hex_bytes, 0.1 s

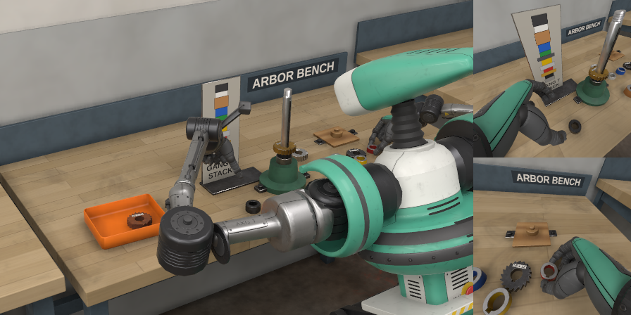R 417 942 1859, -49 87 -6, -13 0 99, 22, tips 16 20 124, 15 71 125, 6 44 74, -10 40 66, -21 39 60. L 6 822 1512, 46 87 19, 37 1 -93, 68, tips 15 -5 124, 24 -88 125, 6 -89 125, -10 -40 66, -22 -39 60. Base. Camera 957, 1 47 88, 100 -2 0

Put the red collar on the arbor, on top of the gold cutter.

800800800800800800EFA80581B80280081180180080080080080080080080080080080080080080080049C800800800800800800800800800800800800800800800800800800
